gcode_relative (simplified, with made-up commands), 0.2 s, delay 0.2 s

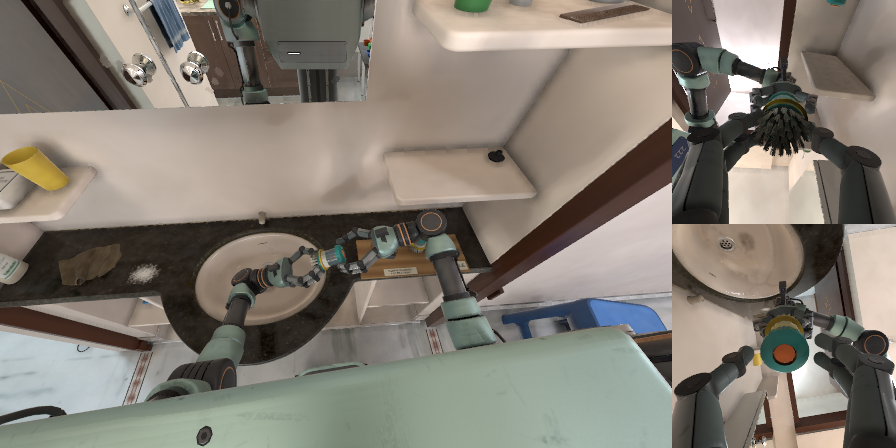R 422 -72 1039, 0 93 -36, -99 4 11, 67, tips 0 -42 146, 12 41 147, -12 41 147. L 422 1 1010, 0 -92 38, 99 -4 -9, 39, tips 0 28 145, 12 -28 146, -12 -28 146. Base. Camera 125 -11 1604, 57 -8 -82, -14 -99 0

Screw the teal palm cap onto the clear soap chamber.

T1 G91 G1 X0.0 Y0.0 Z0.0 A0.0 B0.0 C0.0 S66.1
T2 G91 G1 X0.0 Y0.0 Z0.0 A0.0 B0.0 C0.0 S23.6
